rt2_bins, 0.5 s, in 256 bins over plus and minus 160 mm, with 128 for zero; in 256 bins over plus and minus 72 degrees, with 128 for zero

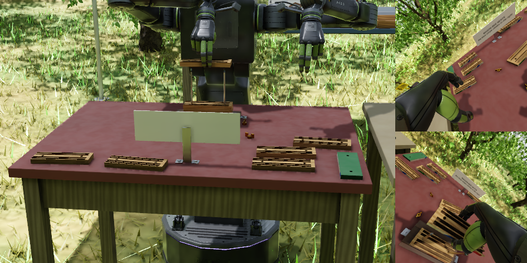R 349 7 210, 0 0 -100, 100 1 0, 50, tips 15 14 124, 23 79 126, 6 79 125, -10 43 56, -22 42 51. L 409 326 213, -1 -3 -100, -100 -1 1, 69, tips 15 -4 125, 24 -89 125, 6 -89 125, -10 -40 66, -21 -39 59. Base. Camera 2244 297 616, -93 -16 -32, -17 99 -2

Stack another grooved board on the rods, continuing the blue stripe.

0 103 128 116 128 128 128 161 128 128 128 128 128 128 128 128 128 128 128 128 128 128 128 128 128 128 128 128 128 70 128 128 128 128 128 128 128 128 128 128 128 128 128 128 128 128 128 128
